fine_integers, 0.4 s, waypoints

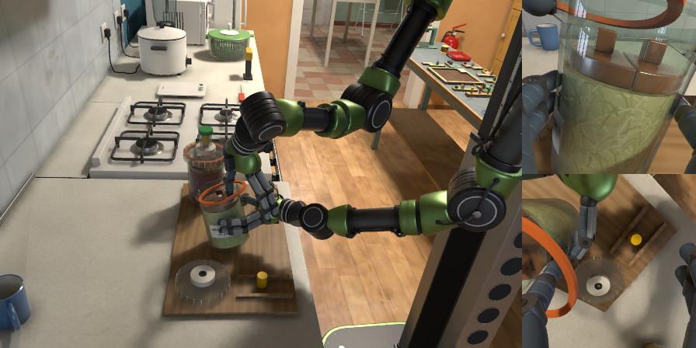R 562 48 202, -12 6 -99, -63 77 12, 114, tips 0 -57 151, 12 74 146, -12 73 146. L 602 -38 108, 99 -9 -14, -10 -99 -5, 99, tips 0 64 144, 12 -51 149, -12 -54 148. Base. Camera 669 843 774, -14 -84 -53, -99 13 6
56204,4790,20164,10259,-28637,-1457,11364,0,-5747,15114,1152,7361,14632,-1151,7292,14631,60175,-3796,10771,23426,-1645,20477,9885,0,6352,14360,1152,-5113,14885,-1151,-5372,14830,0,0,0

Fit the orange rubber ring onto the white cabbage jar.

57612,2223,19442,10069,-28687,-1187,12610,0,-10371,12534,1151,7351,14640,-1151,7211,14638,59032,-2688,10181,23442,-1034,20095,8483,0,1051,13798,1152,-2753,14714,-1152,-2777,14697,4,-6,0
